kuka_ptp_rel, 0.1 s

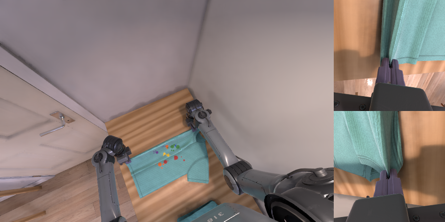R joints 0 1 3 78 -2 -97 -91, 350 -274 55, -33 -1 -94, 94 0 -33, 4. L joints 5 -5 1 71 -46 -97 -43, 348 155 55, -33 1 -94, -94 1 33, 4. Torso joints 652. Base. Camera 210 -24 959, 33 -16 -93, -43 -90 0

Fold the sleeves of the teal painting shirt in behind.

R: PTP_REL {A1 1.60, A2 0.16, A3 -0.27, A4 -2.57, A5 0.04, A6 0.16, A7 0.20}
R: GRIP(0.0)
L: PTP_REL {A1 1.67, A2 0.20, A3 -0.12, A4 -2.81, A5 0.58, A6 0.51, A7 -0.39}
L: GRIP(5.3)
